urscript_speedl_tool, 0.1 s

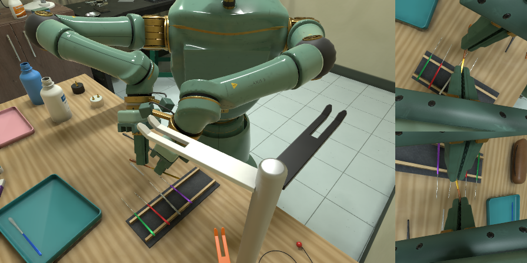R -134 447 418, 1 84 -54, -37 -50 -78, 3. L -85 445 390, -43 90 4, 43 17 89, 3. Camera 534, 0 65 76, 100 0 0

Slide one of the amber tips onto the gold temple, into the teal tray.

speedl(in_tool([-0.022, -0.002, -0.005, 0.00, 0.00, 0.00]), a=5) # right
rq_move(255) # right
speedl(in_tool([0.000, 0.000, 0.000, 0.00, 0.00, 0.00]), a=5) # left
rq_move(255) # left
